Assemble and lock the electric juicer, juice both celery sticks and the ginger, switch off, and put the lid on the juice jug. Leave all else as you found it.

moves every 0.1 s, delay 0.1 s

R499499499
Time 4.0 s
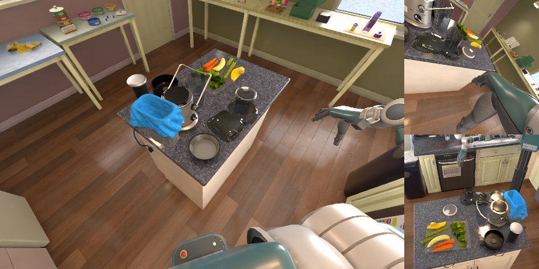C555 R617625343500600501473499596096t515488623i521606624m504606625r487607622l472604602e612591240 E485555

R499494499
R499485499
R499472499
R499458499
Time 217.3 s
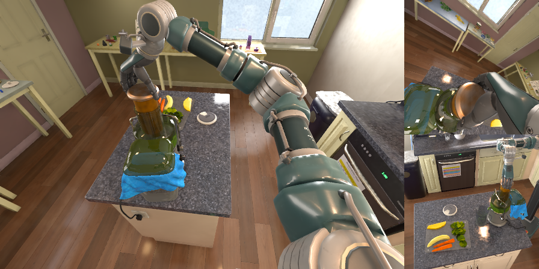C545 R449570366502600497407503536087t515492624i521594625m504593625r487593622l472599605e542551334 E472545

R499503499
R499503498
R499502498t500553499r502493500
R499502498
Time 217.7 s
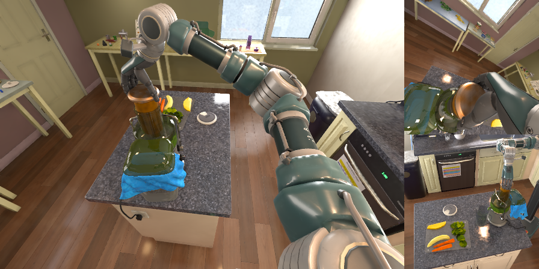C545 R449571366502600497407503536087t515492624i521594625m504593625r487593622l472599605e543552334 E472545

R499502498
R499503498
R499503498
R499504498
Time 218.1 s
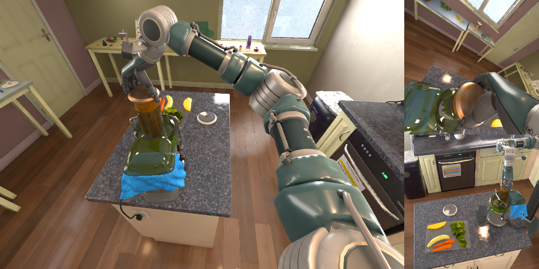C545 R449572366502600497407503536087t515491624i521594625m504593625r487593622l472599605e543553334 E472545

R499505499
R499506499
hold
hold
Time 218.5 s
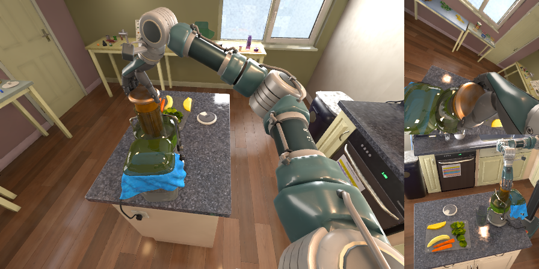C545 R449573366502600497407503536087t514491624i521594625m504593625r488593622l472599605e543553334 E472545

hold
hold
hold
hold
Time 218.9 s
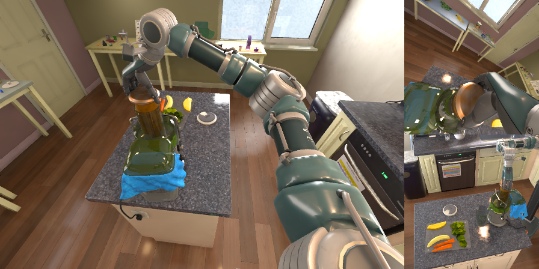C545 R449573366502600497407503536087t514491624i521594625m504593625r488593622l472599605e543553334 E472545

hold
hold
hold
Rt502553499i498471499r501493500
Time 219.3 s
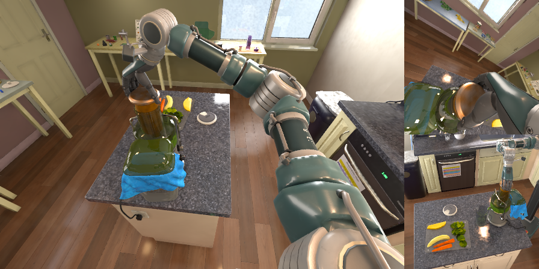C545 R449574366502600497407503536087t514491624i521594625m504593625r488593622l472599605e543553334 E472545

hold
hold
hold
hold
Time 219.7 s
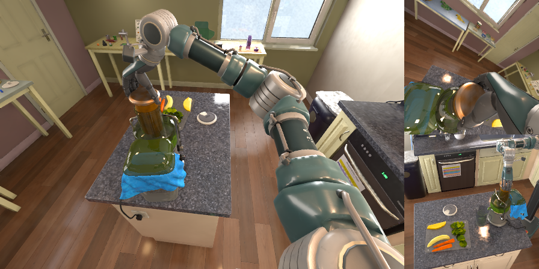C545 R449574366502600497407503536087t515491624i521594625m504593625r487593622l472599605e543553334 E472545

hold
hold
hold
hold
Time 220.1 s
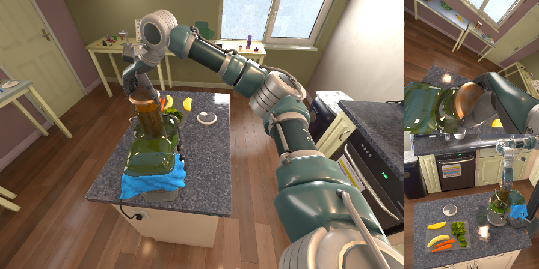C545 R449574366502600497407503536087t515491624i521594625m504593625r487593622l472599605e543553334 E472545

hold
hold
hold
hold
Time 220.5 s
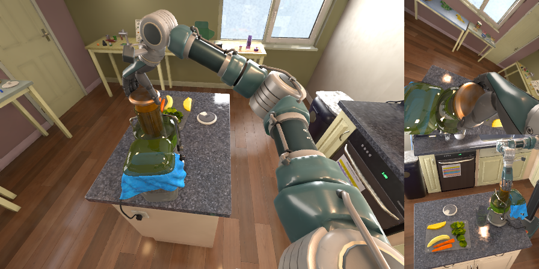C545 R449574366502600497407503536087t515491624i521594625m504593625r487593622l472599605e543553334 E472545

hold
hold
hold
hold
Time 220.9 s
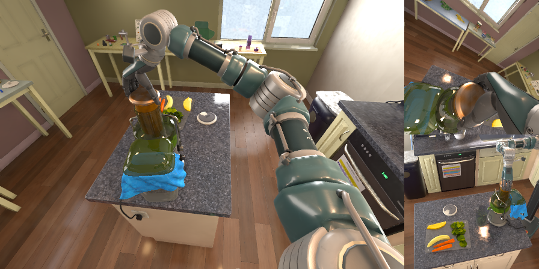C545 R449574366502600497407503536087t515491624i521594625m504593625r487593622l472599605e543553334 E472545

hold
hold
hold
hold
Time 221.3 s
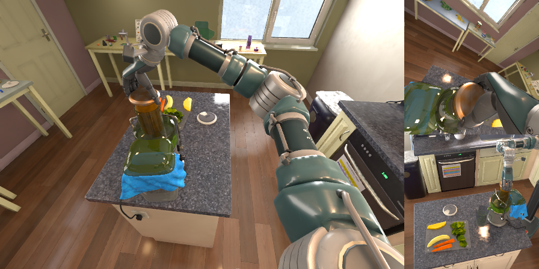C545 R449574366502600497407503536087t515491624i521594625m504593625r487593622l472599605e543553334 E472545

hold
hold
hold
hold
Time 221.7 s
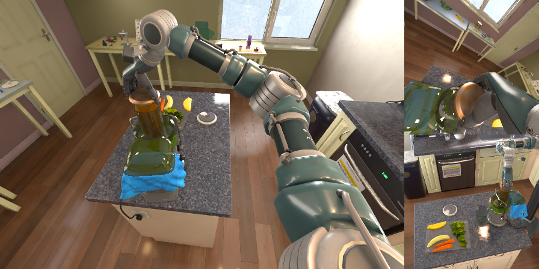C545 R449574366502600497407503536087t515491624i521594625m504593625r487593622l472599605e543553334 E472545

hold
hold
hold
hold
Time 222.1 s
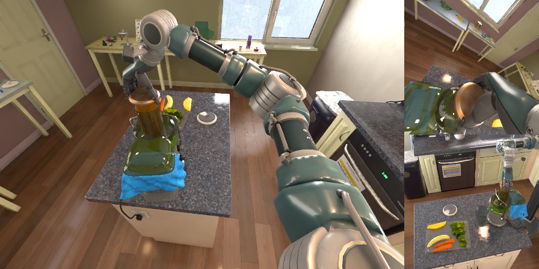C545 R449574366502600497407503536087t515491624i521594625m504593625r487593622l472599605e543553334 E472545

hold
hold
hold
Rt502552499
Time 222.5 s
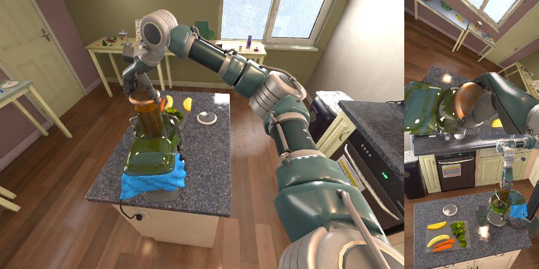C545 R449574366502600497407503536087t515491624i521594625m504593625r487593622l472599605e543553334 E472545

hold
hold
hold
hold
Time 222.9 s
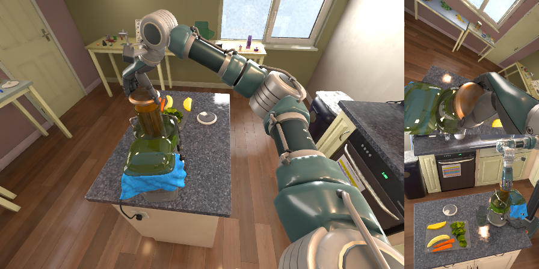C545 R449574366502600497407503536087t515491624i521594625m504593625r487593622l472599605e543553334 E472545

hold
hold
hold
hold
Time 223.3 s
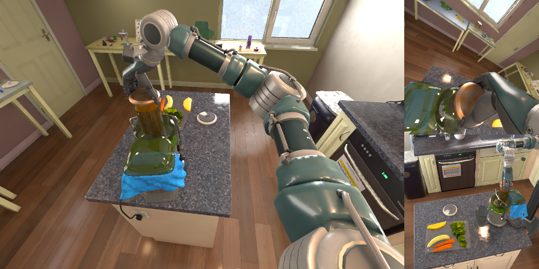C545 R449574366502600497407503536087t515491624i521594625m504593625r487593622l472599605e543553334 E472545

hold
hold
hold
hold
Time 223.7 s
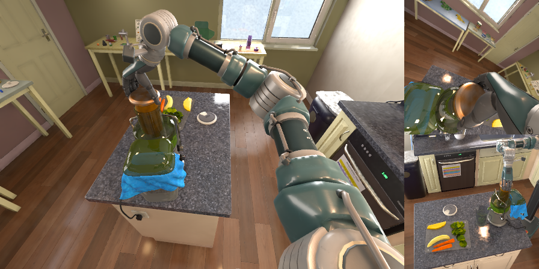C545 R449574366502600497407503536087t515491624i521594625m504593625r487593622l472599605e543553334 E472545

hold
hold
hold
hold
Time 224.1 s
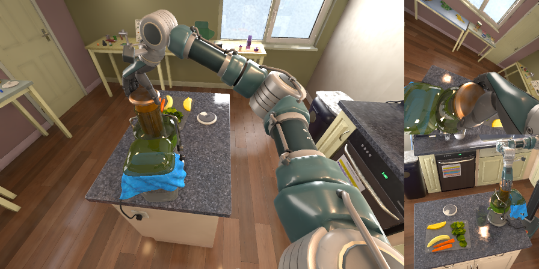C545 R449574366502600497407503536087t515491624i521594625m504593625r487593622l472599605e543553334 E472545

R499500498
R499501498
R499502498
R499502498
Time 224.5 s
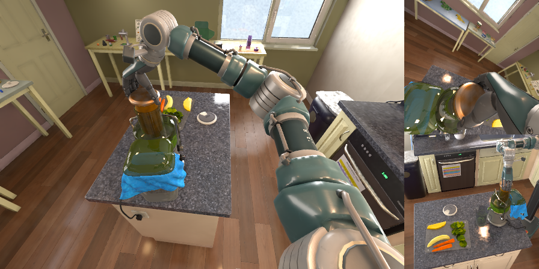C545 R449574366502600497407503536087t515491624i521594625m504593625r487592622l472599605e543554334 E472545

R500503498t501551499
R500504498
R499505498
R499506499
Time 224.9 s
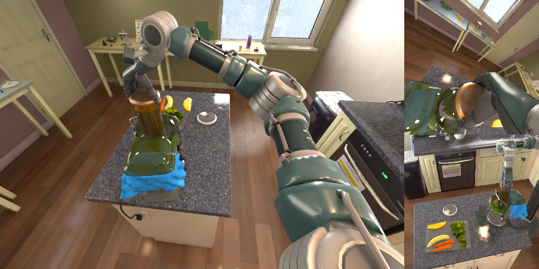C545 R449575366502600497407503536087t515491624i521594625m504592625r487592622l472599605e543554334 E472545

R499506499
R500505498
R500504498
hold
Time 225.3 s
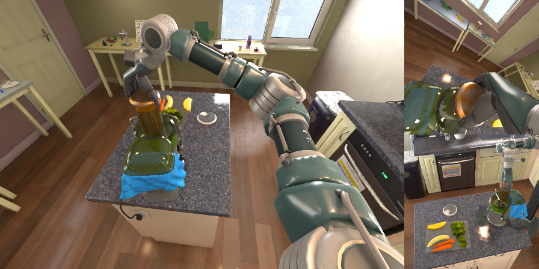C545 R449576366502600497407503536086t516492624i521593625m504591625r487592622l472599605e543555334 E472545

Rt502555498i500473499m500490499r500493500
hold
hold
hold
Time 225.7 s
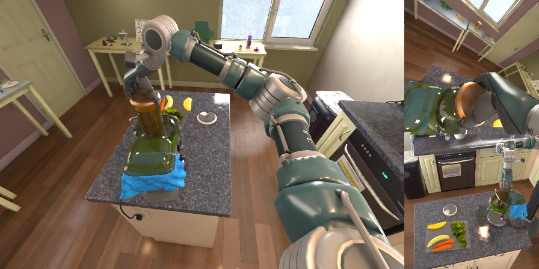C545 R450577366502600497407503536085t516492624i521594625m504591625r487592622l472599605e544555333 E472545

R499499498
hold
R499500498
R499501498
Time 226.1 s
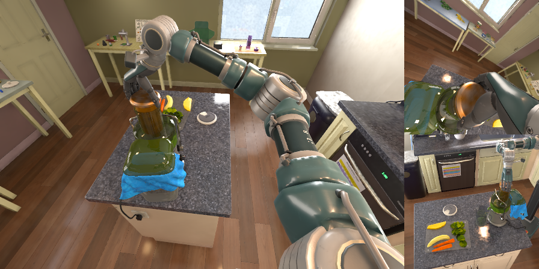C545 R450577366502600497407503536085t516492624i521594625m504591625r487592622l472599605e544555333 E472545

R499501498
R499502498
R499503498
R499503498
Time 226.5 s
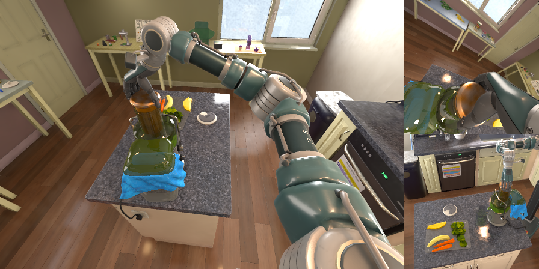C545 R449577366502600497407503536085t516492624i521594625m503591625r487592622l472599605e544555334 E472545

R499504498
R499505499
R499505499t501554498r502493500
R499504499
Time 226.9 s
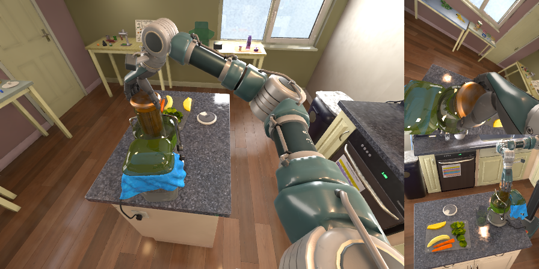C545 R449578366502600497407503536085t516492624i522593625m503591625r487592622l472599605e544556334 E472545

hold
hold
hold
hold
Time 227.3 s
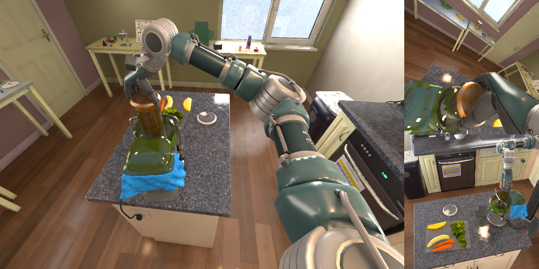C545 R449578366502600497407503537085t516492624i522593625m503591625r487592621l472599605e544556334 E472545

hold
Rt499554498i498473499m501490499
hold
hold
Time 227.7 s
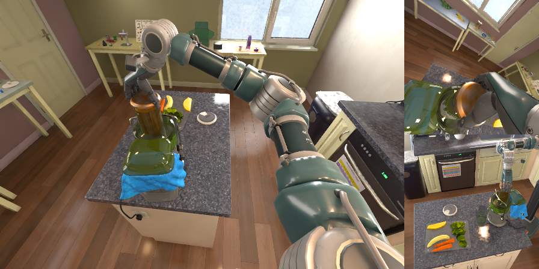C545 R449579366502600497407503536084t515493624i522593625m504591625r487592621l472599605e544556334 E472545

hold
hold
hold
hold
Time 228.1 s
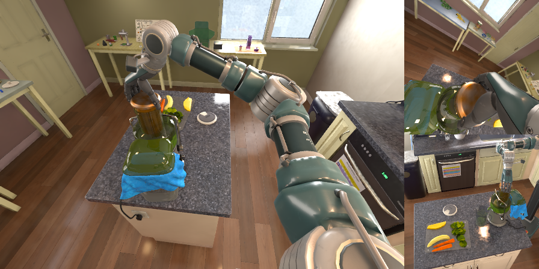C545 R450578366502600497407503536084t515493624i522593625m504591625r487592621l472599605e544556334 E472545

Rt502554498r501493500
hold
hold
R499500499
